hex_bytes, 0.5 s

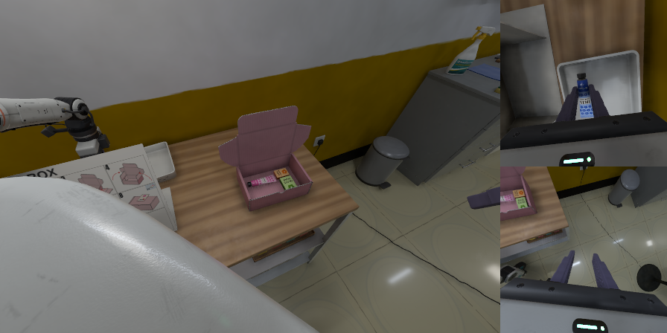R 452 308 184, 13 94 32, 99 -10 -10, 44. L -521 552 447, -6 99 -12, -42 8 90, 27. Base. Head 32 49. Camera 1362, 0 75 66, 100 0 0

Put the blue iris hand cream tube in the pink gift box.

800800800800800800A723D068B4AE7C87FC828D27800800800800800
